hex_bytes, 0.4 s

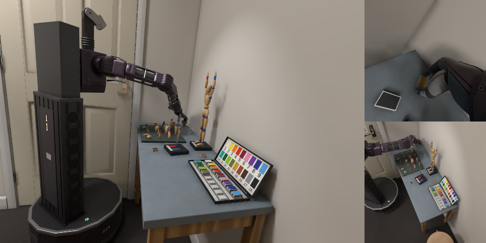R 35 331 1297, 0 100 0, 86 -1 52, 16, tips 13 19 105, 13 59 106, 6 37 62, -8 34 56, -18 33 50. Base. Camera 345, 3 22 97, 99 -12 0

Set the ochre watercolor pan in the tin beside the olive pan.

74576467B8028017E2FE680B8747DE8167897D28008007D88017FF7CF7FE8017E6800800800
